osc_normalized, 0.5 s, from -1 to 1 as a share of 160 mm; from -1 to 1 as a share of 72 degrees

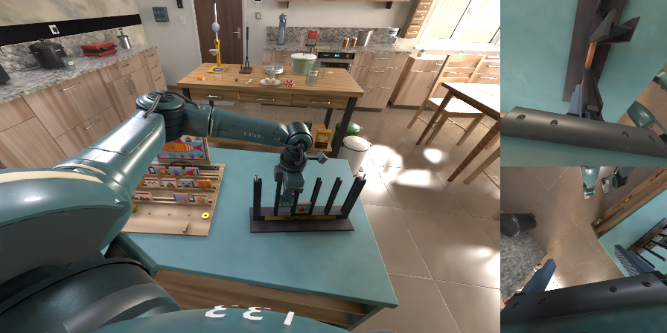R 320 -240 418, 0 0 -100, 0 100 0, 110. L 494 182 121, 0 0 -100, -81 -58 0, 7. Base. Head 34 40. Camera 99 48 579, 63 43 -64, 56 -83 0

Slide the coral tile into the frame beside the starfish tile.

[0.000, 0.000, 0.000, 0.000, 0.000, 0.000, -1.00, 0.001, -0.001, -0.003, 0.000, 0.000, 0.000, 0.50, 0.000, 0.000, 0.000, 0.000, 0.000]
